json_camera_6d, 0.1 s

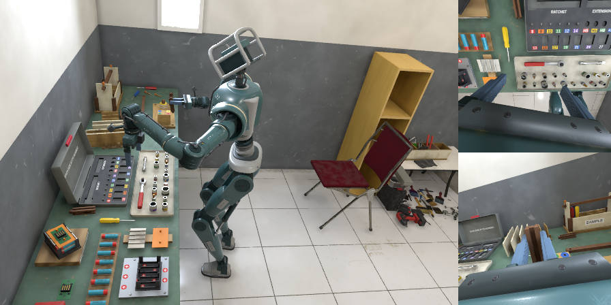R -354 -317 2101, -97 -1 -25, -20 -58 79, 23. L -409 13 1463, -11 82 56, 12 -55 83, 110. Base. Camera 1143, 11 -82 -56
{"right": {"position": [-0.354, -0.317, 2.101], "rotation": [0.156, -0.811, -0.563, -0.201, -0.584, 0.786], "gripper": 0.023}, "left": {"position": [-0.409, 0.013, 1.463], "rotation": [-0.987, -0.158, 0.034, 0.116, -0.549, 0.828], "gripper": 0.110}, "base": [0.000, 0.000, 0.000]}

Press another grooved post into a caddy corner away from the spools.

{"right": {"position": [-0.347, -0.324, 2.114], "rotation": [0.286, -0.812, -0.509, -0.182, -0.568, 0.803], "gripper": 0.000}, "left": {"position": [-0.409, 0.013, 1.463], "rotation": [-0.987, -0.159, 0.034, 0.116, -0.549, 0.828], "gripper": 0.110}, "base": [0.000, 0.000, 0.000]}
